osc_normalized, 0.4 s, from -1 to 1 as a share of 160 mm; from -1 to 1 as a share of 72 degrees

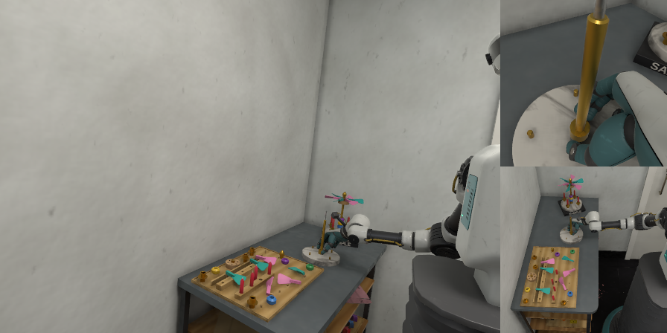R 472 -564 41, 44 24 -86, 48 -88 0, 33, tips 14 23 124, 24 71 125, 6 71 125, -10 41 63, -21 39 59. Base. Camera 205 742 545, 46 -88 -12, -88 -47 9

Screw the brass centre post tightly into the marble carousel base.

[-0.002, -0.009, 0.009, 0.001, -0.001, 0.214, 0.33, 0.000, 0.000, 0.000, 0.000, 0.000, 0.000, 0.000, 0.000, 0.000, -0.001, 0.000, 0.009, 0.000, 0.000, 0.000, 0.000, 0.000, 0.000]
